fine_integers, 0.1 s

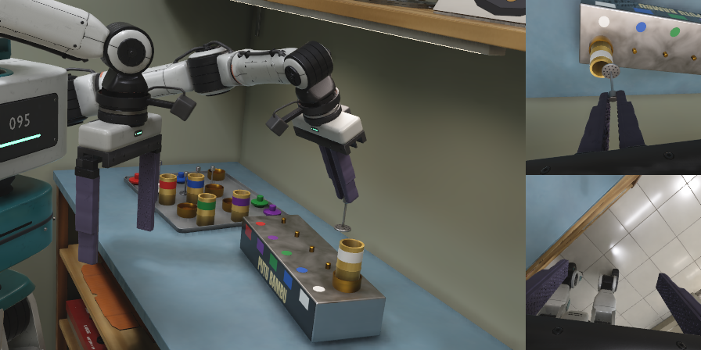R 424 -121 260, 0 0 -100, 0 -100 0, 128. L 642 263 266, 24 42 -88, -86 51 0, 11. Base. Camera 911 -870 637, -34 89 -29, 92 38 9
42378,-12112,26025,31409,4,6,12800,64200,26313,26636,-13274,23337,3461,1083,0,0,0

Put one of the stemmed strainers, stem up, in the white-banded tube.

42372,-12085,26038,31421,9,7,12800,64687,24085,25734,-13165,23339,3418,0,-1,5,1
